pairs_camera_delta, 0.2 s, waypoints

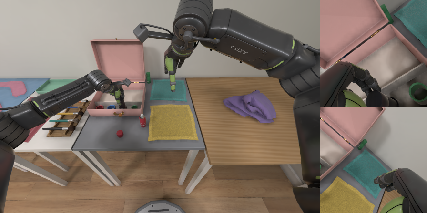R 37 -100 442, 0 72 70, -10 -69 71, 96, tips 15 -12 123, 21 106 124, 4 106 125, -13 107 122, -28 104 102. L -221 -36 682, 2 71 71, 5 70 -71, 28, tips 15 -24 124, 24 -66 125, 6 -66 125, -10 -43 56, -22 -42 51. Base. Head -3 44. Camera 543, 0 -71 -70

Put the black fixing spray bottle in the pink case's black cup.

R: position x=+0 y=-25 z=-24 rotation rx=+0.4 ry=-6.4 rz=-5.6 | L: position x=+0 y=+2 z=+1 rotation rx=-0.2 ry=+0.0 rz=+0.1 grip=+2 thumb thumb_x=+0 thumb_y=+2 thumb_z=+0 index index_x=+0 index_y=-3 index_z=+0 middle middle_x=+0 middle_y=-2 middle_z=+0 ring ring_x=+0 ring_y=+1 ring_z=+0 little little_x=+1 little_y=+1 little_z=+0 | base forward=+0 left=+0 turn_left=+0.0 | head pan=+0.1 tilt=+0.0
